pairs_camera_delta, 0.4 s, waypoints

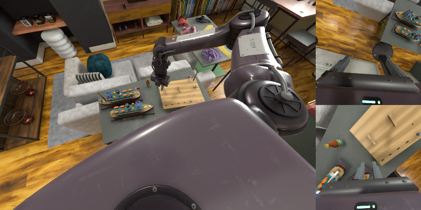R 15 -115 707, 0 43 90, 90 40 -19, 22. L -480 111 209, 0 43 90, 85 -47 22, 110. Base. Head -31 65. Camera 737, 0 -43 -90

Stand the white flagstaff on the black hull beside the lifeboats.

R: position x=+115 y=-59 z=+47 rotation rx=-0.1 ry=+10.9 rz=+22.5 | L: position x=+0 y=+0 z=+0 rotation rx=+0.0 ry=-0.1 rz=+0.0 | base forward=+0 left=+0 turn_left=+0.0
